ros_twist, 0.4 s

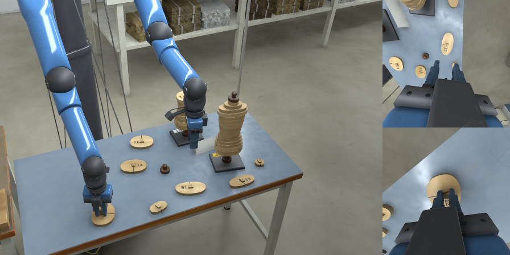R 532 -317 26, 0 0 -100, -68 -73 0, 17. L 655 22 250, 0 0 -100, 80 -60 0, 34. Base. Camera 1420 -757 1166, -56 56 -62, 69 72 3

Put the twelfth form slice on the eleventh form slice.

right_twist: {linear: {x: 0.000, y: 0.006, z: 0.034}, angular: {x: 0.00, y: 0.00, z: 0.02}}
right_gripper: {position: 0.000}
left_twist: {linear: {x: 0.001, y: -0.003, z: 0.004}, angular: {x: 0.00, y: 0.00, z: 0.00}}
left_gripper: {position: 0.034}
cmd_vel: {linear: {x: 0.000, y: 0.000}, angular: {z: 0.000}}
